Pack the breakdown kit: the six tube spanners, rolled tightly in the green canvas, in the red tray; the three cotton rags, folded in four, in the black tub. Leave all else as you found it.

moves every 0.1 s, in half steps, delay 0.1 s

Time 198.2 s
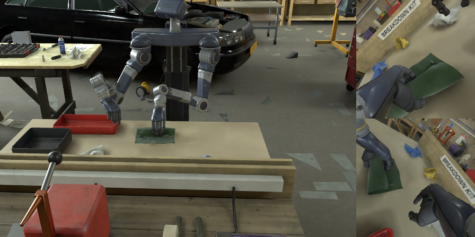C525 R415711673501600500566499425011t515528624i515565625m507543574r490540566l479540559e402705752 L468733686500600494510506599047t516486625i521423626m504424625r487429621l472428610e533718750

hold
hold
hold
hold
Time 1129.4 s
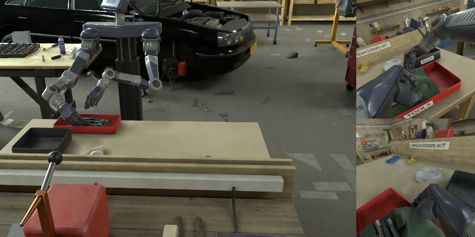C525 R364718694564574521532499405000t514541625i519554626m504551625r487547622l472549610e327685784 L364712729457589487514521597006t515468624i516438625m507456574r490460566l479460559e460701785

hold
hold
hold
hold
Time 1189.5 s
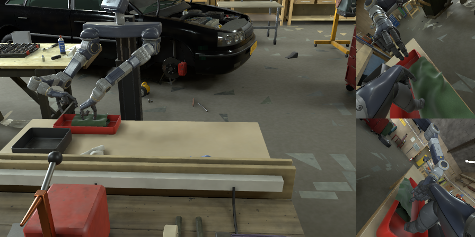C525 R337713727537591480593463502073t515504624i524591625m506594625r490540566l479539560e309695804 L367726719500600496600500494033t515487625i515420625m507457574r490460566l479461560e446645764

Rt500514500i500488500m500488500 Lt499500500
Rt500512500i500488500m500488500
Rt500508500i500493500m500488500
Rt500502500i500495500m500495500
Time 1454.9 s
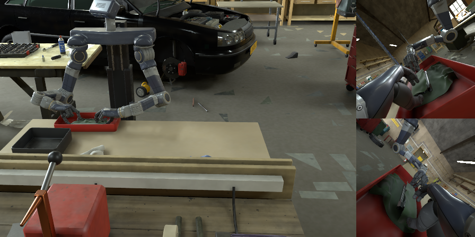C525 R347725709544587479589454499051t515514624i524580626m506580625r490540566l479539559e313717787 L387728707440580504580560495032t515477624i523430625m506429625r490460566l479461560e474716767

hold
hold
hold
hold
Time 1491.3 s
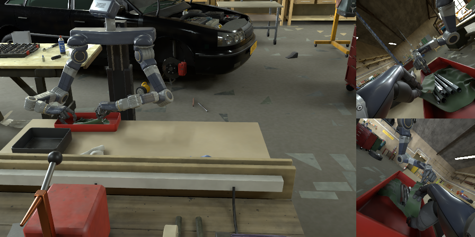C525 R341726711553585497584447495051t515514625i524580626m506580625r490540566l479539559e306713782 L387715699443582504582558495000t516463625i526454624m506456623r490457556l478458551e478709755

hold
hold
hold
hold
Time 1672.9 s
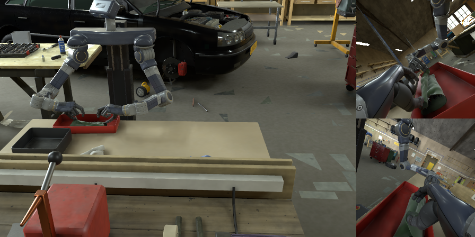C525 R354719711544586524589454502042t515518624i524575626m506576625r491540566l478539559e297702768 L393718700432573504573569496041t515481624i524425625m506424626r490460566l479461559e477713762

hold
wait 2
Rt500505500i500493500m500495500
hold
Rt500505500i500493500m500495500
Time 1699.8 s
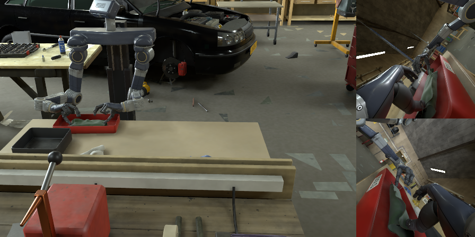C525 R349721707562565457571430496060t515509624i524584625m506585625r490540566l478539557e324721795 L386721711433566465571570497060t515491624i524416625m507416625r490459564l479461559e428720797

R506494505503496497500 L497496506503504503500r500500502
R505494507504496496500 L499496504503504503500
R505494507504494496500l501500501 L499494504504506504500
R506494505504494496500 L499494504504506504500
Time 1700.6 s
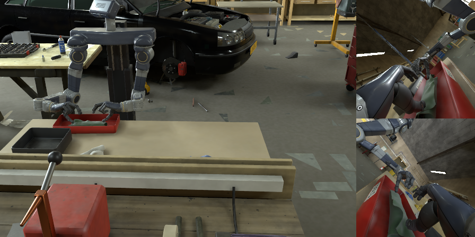C525 R351718709569564465567426496060t515509624i524584625m506584625r490540566l479539559e322721794 L384719712428564474567574496060t515491624i524416625m507415625r490459566l479461560e433722795

R506494505504496498500 L499494504504504501500
R506494505503496500500 L499496504503504500500
R506496505504494501500 L497496506503504500500
R505494507504494501500 L497496506504504501500
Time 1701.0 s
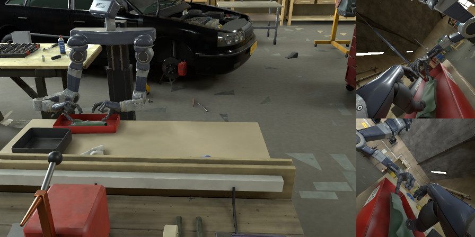C525 R352717710570565469567426496060t515509624i524584625m506584625r490540566l479539559e320720793 L383718713427565478567574496060t515491624i524416625m507415625r490459566l479461560e436722793

R505494507504496498500 L497496506506504500500
R505496507504496498500 L499496504504506498500
R503498506503496500500 L502496504503504500500
R500500506 L502500504501502501500
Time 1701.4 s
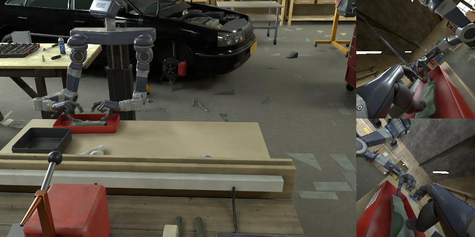C525 R353717711571565474567426496060t515509624i524584625m506584625r490540566l479539559e319719792 L383717714427566483567574497060t515491624i524416625m507415625r490459566l479461560e436722791

R502500507 L502500507
hold
hold
hold
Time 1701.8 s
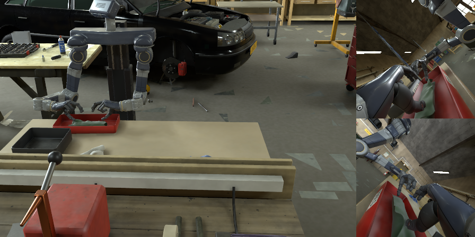C525 R353717712571565474567426496060t515509624i524584625m506584625r490540566l479539559e319720793 L383717714426566483567574496060t515491624i524416625m507415625r490459566l479461560e436723791

hold
L500500503
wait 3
R501494501 L501494501e501496499
R501482501e494480500 L501482501e501482499
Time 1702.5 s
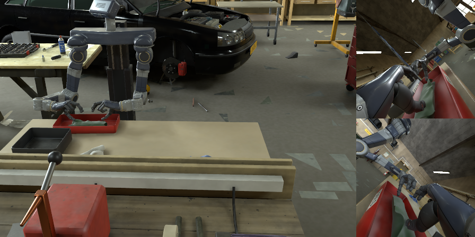C525 R353717712571565474567426496060t515509624i524584625m506584625r490540566l479539559e319719793 L383718714426566483567574496060t515491624i524416625m507415625r490459566l479461560e437722791

R500466503e494464500 L501466501e500466500
R500454503e496456499 L500454503e496458499
R503448503e497456497 L502448504e491456498
R501450501e497458497 L503450503e494458497
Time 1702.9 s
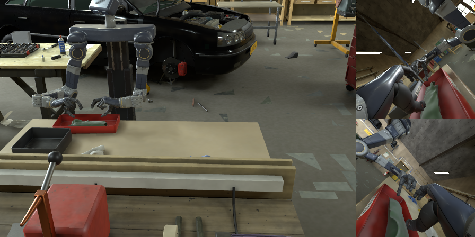C525 R353709712571565474567426496060t515509624i524584625m506584625r490540566l479539559e318711793 L383709714426565483567574496060t515491624i524416625m507415625r490459566l479461560e436714791

R501462501e501460499 L501462501e501460499
R501478501e503468500 L501478501e507468501
hold
hold
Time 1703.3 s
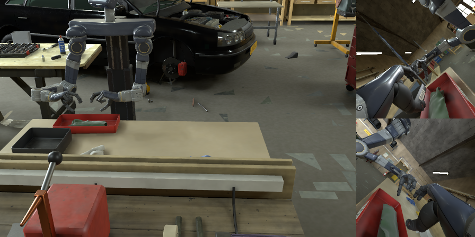C525 R353702712571565474567426496060t515509624i524584625m506584625r490540566l479539559e319704793 L383702714426566483567574496060t515491624i524416625m507415625r490459566l479461560e437707791

hold
hold
hold
L502500504
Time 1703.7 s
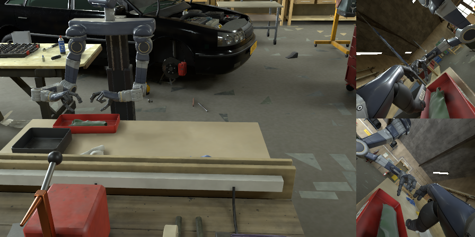C525 R353702712571565474567426496060t515509624i524584625m506584625r490540566l479539559e319705793 L383703714426566483567574496060t515491624i524416625m507415625r490459566l479461560e437708791

L503508508501502499500
L506518514506504497500
L511530518510506495500e541502505
L518536519513508495500e562504503
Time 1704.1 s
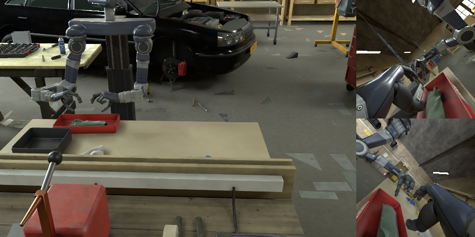C525 R353702712571565474567426496060t515509624i524584625m506584625r490540566l479539559e319704793 L384707717427568488568573497060t515491624i524416625m507415625r490459566l479461560e442708792

L526540519514508494500e575502496
L532538513514508491500e583498487
L531528502509510490500e587492471
L532516486507508490500e586488457
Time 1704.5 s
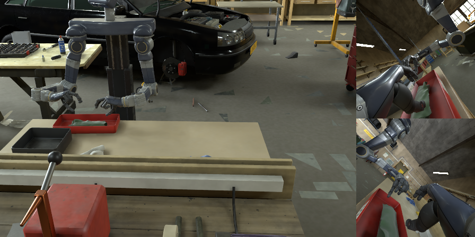C525 R353702712571565474567426496060t515509624i524584625m506584625r490540566l479539559e319704793 L390715719432573500573568500060t515491624i524416625m507415625r490459566l479461560e460708789

L529502475504506493500e577482446
L521490468503506494500e564478442
L511482464498504496500e550476440
L504476466497504497500
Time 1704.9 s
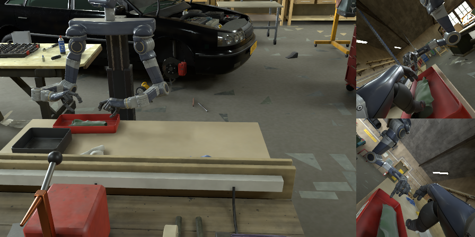C525 R353702712571565474567426496060t515509624i524584625m506584625r490540566l479539559e319704793 L395714712435576504576565497060t515491624i524416625m507415625r490459566l479461560e474703776

L500476473
L498482482
L498490493497500500500
hold
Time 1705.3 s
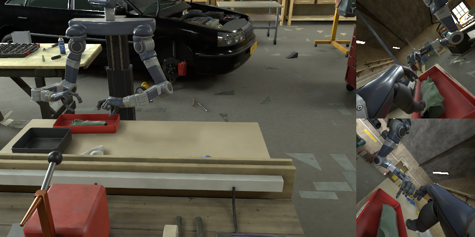C525 R353702712571565474567426496060t515509624i524584625m506584625r490540566l479539559e319704793 L394710708436577504577564496060t515491624i524416625m507415625r490459566l479461560e477700769

hold
hold
R496506499503498503500 L500504503
R488510495506496503500 L500510503
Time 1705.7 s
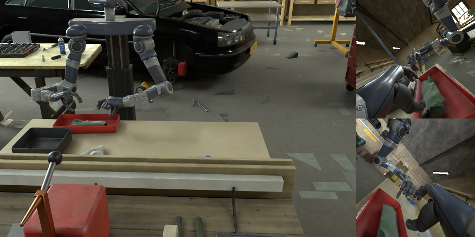C525 R352703712571566475567426496060t515509624i524584625m506584625r490540566l479539559e318704793 L394710708436577504577564495060t515491624i524416625m507415625r490459566l479461560e477701770

R484514491507494504500 L499516501
R480518489507492507500 L499520501
R478520488507492507500 L499520501
R478520488509492505500 L500520503
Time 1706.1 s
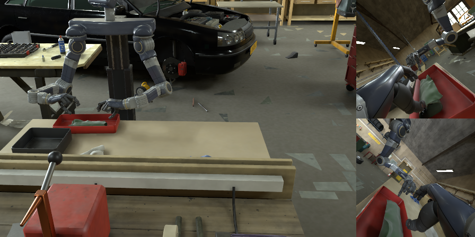C525 R348707709569570483570429496060t515509624i524584625m506584625r490540566l479539559e311701788 L394714708436577504576564495060t515491624i524416625m507415625r490459566l479461560e476701771

R478520488509492505500 L500520503
R481520488507492507500 L500520503
R484522488507492507500 L497520503
R485526489507494507500 L496520502e501498496
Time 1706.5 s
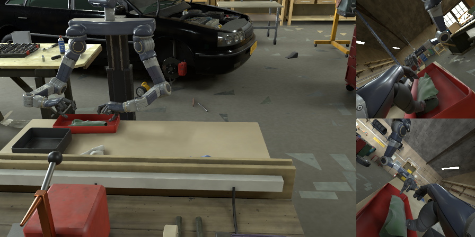C525 R344712706567574492574432496060t515509624i524584625m506584625r490540566l479539559e305697782 L394719708436577504576564495060t515491624i524416625m507415625r490459566l479461560e475702772

R490528491505496507500 L496520502501500499500
R495530490503498506500 L496518502
R500530492503498506500 L493516502
R500530494502498507500 L492514500499500499500
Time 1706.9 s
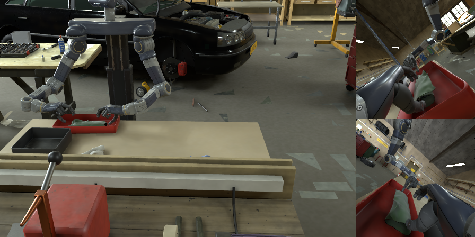C525 R342719704564576496576436495060t515509624i524584625m506584625r490540566l479539559e303695778 L392723708436577504577564496060t515491624i524416625m507415625r490459566l479461560e474702771

R503528497 L490512502
R507524498502500504500 L489510503
R508518500 L492506503
R506512500 L496502502
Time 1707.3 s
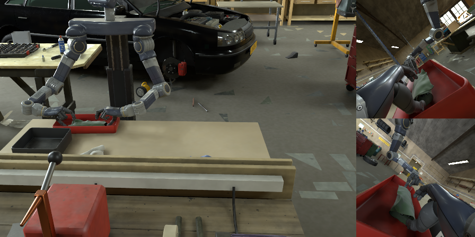C525 R343724703562578497578438495060t515509624i524584625m506584625r490540566l479539559e304695776 L390726708437577504577563495060t515491624i524416625m507415625r490459566l479461560e473702770

R504506501499500501500
L500500503
hold
hold
hold
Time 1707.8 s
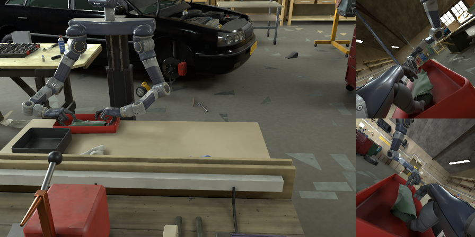C525 R343725703561579497579438495060t515509624i524584625m506584625r490540566l479539559e304695776 L389726708437577504577563495060t515491624i524416625m507415625r490459566l479461560e473702770

R503500500 L500500500
R504500498500500497500 L499500499
R507502495 L496500496
R508502497500502497500e497498494 L494500495500500503500
R508502497498502496500 L493500496
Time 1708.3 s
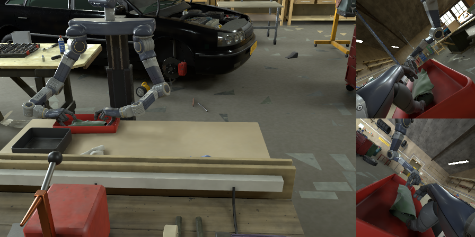C525 R344726702563578497577437495060t515509624i524584625m506584625r490540566l479539559e304695775 L388726707436577504577564495060t515491624i524416625m507415625r490459566l479461560e473702769

R508502497 L494500497
R513502498 L494500500
R514500499 L493500502
R513500501 L493500502
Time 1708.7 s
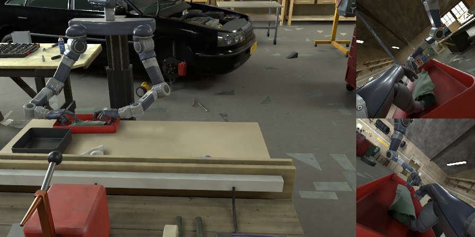C525 R347726701564577496577436495060t515509624i524584625m506584625r490540566l479539559e305695775 L387726706436577504577564495060t515491624i524416625m507415625r490459566l479461560e473702768

R511500502 L493500502
R511500502 L493500502
R510502501 L494502503
R507502501 L497502503
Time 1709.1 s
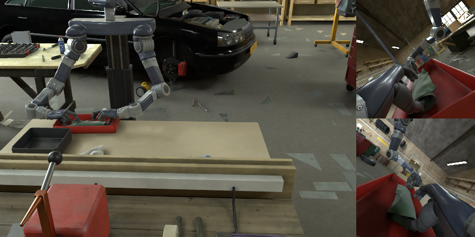C525 R349727701564577496577436495060t515509624i524584625m506584625r490540566l479539559e305696775 L385727706436577504577564495060t515491624i524416625m507415625r490459566l479461560e472702767

R504502501 L499502501
hold
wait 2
R500500503 L500500503
R500502503 L500502503
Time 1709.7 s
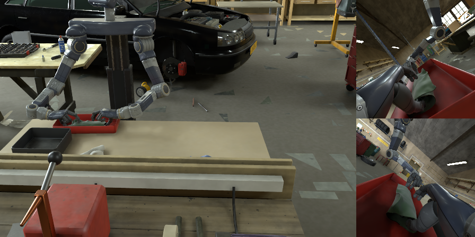C525 R349727701564577496577436495060t515509624i524584625m506584625r490540566l479539559e306696775 L385727706436577504577564495060t515491624i524416625m507415625r490459566l479461560e472702767

R501504501
R501506501 L501502501
R501506501 L501504501
R503506503
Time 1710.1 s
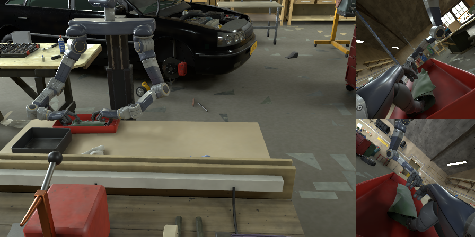C525 R349728701564577496577436495057t515512624i524584625m506584625r490540566l479539559e306696775 L385728706436577504577564495058t515489624i524416625m507415625r490459566l479461560e472702767

Rt500496500
hold
R501504501t501494500 Lt500503501
hold
Rt501493501
Rt501492501 Lt500504500
Rt501491500
R502504504 L500502503t500505500
R502504507t500490500 L500502506
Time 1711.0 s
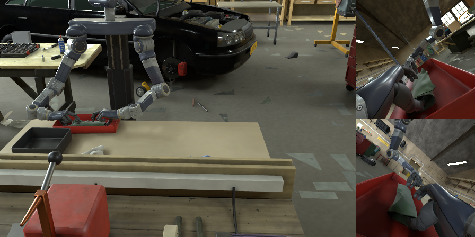C525 R349728701564577496577436495057t515512624i524584625m506584625r490540566l479539559e306696775 L385728706436577504577564495058t515489625i524416625m507415625r490459566l479461560e472702767

R502504510t500490500 L500502508
R500502511t501489500 L500502511t500506499
R502504513t502489500 L499502513
R502504513t502489500 L501502514t502506500
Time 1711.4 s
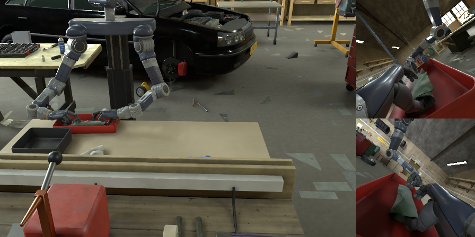C525 R349728703564577495577436495058t513511625i524584625m506584625r490540566l479539559e306697776 L385728708436577504577564495059t513490624i524416625m507415625r490459566l479461560e472703769

R502504515t503489500 L501502514
R502504515 L501502514
R502506515t504490499 L499502516t503506500
R502506515 L499502516t504506500
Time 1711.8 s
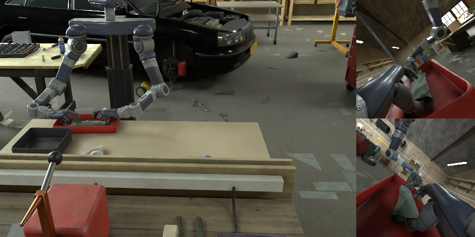C525 R349727705564577495577436495060t513509625i524584625m506584625r490540566l479539559e307698779 L385728710436577504577564495059t513490624i524416625m507415625r490459566l479461560e471704772

R501504517t505490499 L501502517
R502504518 L499504518
R502504518 L501502517
R501504517t504491500 L501502517t504505500
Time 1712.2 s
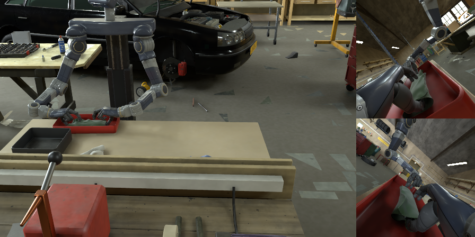C525 R349727708564577495577436495061t515508624i524584625m506584625r490540566l479539559e308699782 L385728713436577504577564495060t514491624i524416625m507415625r490459566l479461560e469705775

R502504515 L501502517
R502504515t504492500 L499502516
R501504517 L499504516t503505500
R501504517t504493500 L501504517
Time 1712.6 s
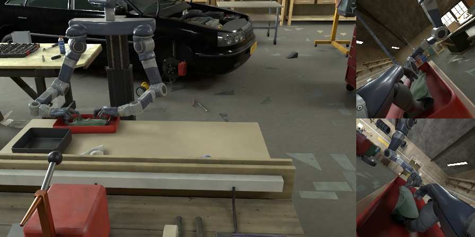C525 R349727711564577495577436495061t516508624i524584625m506584625r490540566l479539559e310700784 L385728715436577504577564495060t515490624i524416625m507415625r490459566l479461560e467706779

R502504515t503493500 L499502516
R503504514 L501502514
R502504513 L501502514
R502504513t502494500 L501502514
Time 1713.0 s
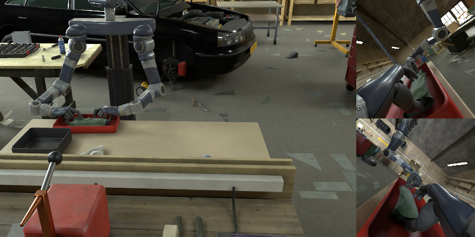C525 R349727713564577495577436495061t516508625i524584625m506584625r490540566l479539559e311701786 L385728718436577504577564495060t515491624i524416625m507415625r490459566l479461560e465707782

R502504513 L500502511
R500504511 L500502511
R500504508
Rt502494499 L500504506
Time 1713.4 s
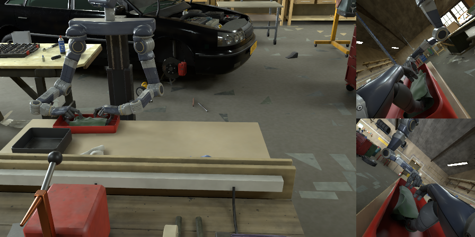C525 R349727715564577496577436495061t516509625i524584625m506584625r490540566l479539559e312702788 L385727720436577504577564495060t516491624i524416625m507415625r490459566l479461560e463707784

Lt502505500
hold
hold
Rt501495500 L500502503t502506500
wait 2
Rt501496500
R500500503 L503502503t501505500
R497498500 L507498501
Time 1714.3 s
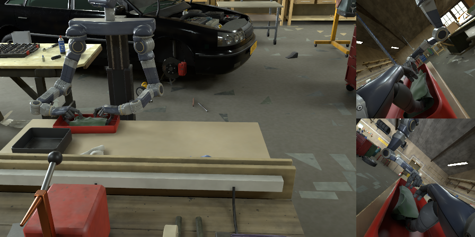C525 R349727715564577496577436495061t516509624i524584625m506584625r490540566l479539559e312702788 L385727720436577504577564495060t516491624i524416625m507415625r490459566l479461560e463707785

R493496499 L513496498
R487494499t501497501 L518494495t501505500
R484492499 L521492495
R484490499t500500501 L521492495t500502500
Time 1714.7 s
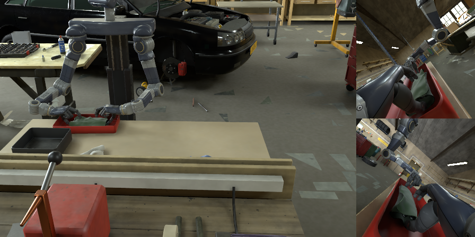C525 R346726714564577496577436495064t516505625i524584625m506584625r490540566l479539559e311701787 L388726719436577504577564495064t516495624i524416625m507415625r490459566l479461560e464707784

R486492498500498503500t499503500 L520494494t499497500
R487492493t499504499 L517494491t499496500
R488492489500498500500 L514494488501502501500t499496500
R490492488t499501500 L511494485
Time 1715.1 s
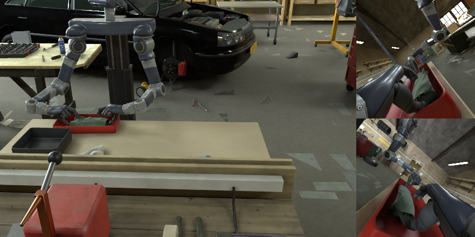C525 R343725712563577497577437496060t516509624i524584625m506584625r490540566l479539559e308699784 L392725716436577505576564495061t516492624i524416625m507415625r490459566l479461560e467706781

R492494488500496500500 L508494483500504500500
R494494486500496500500 L506494481
R495492485499496499500 L505494480499504501500
R492492485499496499500 L505494483499504501500
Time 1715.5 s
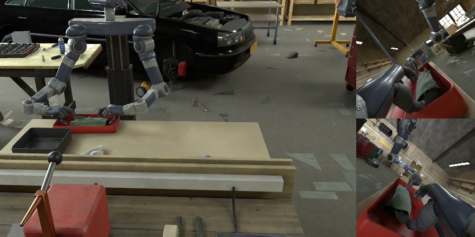C525 R342723709564577499577436498060t515509625i524584625m506584625r490540566l479539559e305697780 L393724712436576507576565493061t515492625i524416625m507415625r490459566l479461560e472704774

R494494486500496500500 L505494483500504500500
R495494487500496500500 L505494483500504500500
R497494489 L505494486
R497496492499498499500 L504496493
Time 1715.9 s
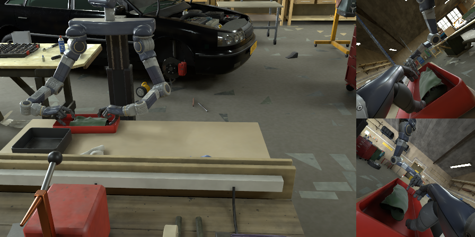C525 R340722706564577501577436500060t515509625i524584625m506584625r490540566l479539559e303694775 L394723708436576508576565491061t515492625i524416625m507415625r490459566l479461560e474701768

L503498497
R499498501500500500500
hold
hold
R501498501
